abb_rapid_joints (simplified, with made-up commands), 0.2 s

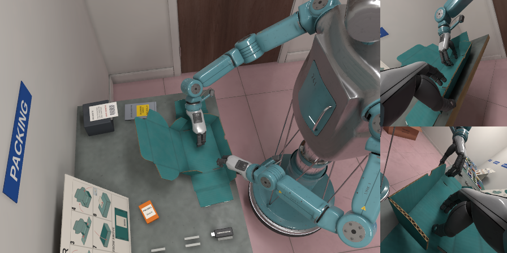R joints 52 14 -52 55 78 -67 -74, 520 -72 18, 5 1 -100, -5 100 1, 43, tips 16 17 124, 21 75 125, 4 76 125. L joints 29 45 -60 109 29 -30 30, 426 96 39, 12 -30 -95, -78 56 -28, 51, tips 15 -14 124, 21 -80 125, 4 -80 125. Torso joints 369. Base. Camera 647 650 1211, -7 -55 -84, -99 16 -2
T_ROB_R: MoveAbsJ [52.4,14.4,-51.8,55.2,78.3,-67.1,-73.6], v10, fine, tool0;
T_ROB_R: g_MoveTo 43.1;
T_ROB_R: Set_thumb [15.5,17.3,124.2];
T_ROB_R: Set_index [21.2,75.3,125.5];
T_ROB_R: Set_middle [4.5,75.5,124.9];
T_ROB_L: MoveAbsJ [29.3,45.4,-60.2,109.4,29.0,-30.4,30.2], v10, fine, tool0;
T_ROB_L: g_MoveTo 51.0;
T_ROB_L: Set_thumb [14.7,-14.0,124.4];
T_ROB_L: Set_index [21.2,-79.9,125.5];
T_ROB_L: Set_middle [4.2,-80.0,125.5];
Set_torso [369.4];
Set_base [0.0,0.0,0.0];

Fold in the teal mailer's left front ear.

T_ROB_R: MoveAbsJ [52.1,13.7,-52.2,53.3,77.7,-66.2,-74.4], v40, fine, tool0;
T_ROB_R: g_MoveTo 49.5;
T_ROB_R: Set_thumb [16.7,14.9,124.5];
T_ROB_R: Set_index [20.3,83.8,126.3];
T_ROB_L: MoveAbsJ [33.7,45.0,-62.3,106.5,33.8,-29.8,27.6], v100, fine, tool0;
T_ROB_L: g_MoveTo 51.1;
T_ROB_L: Set_thumb [14.7,-13.8,124.4];
T_ROB_L: Set_index [21.2,-80.0,125.5];
T_ROB_L: Set_middle [4.2,-79.7,125.5];
Set_base [0.0,0.1,0.0];
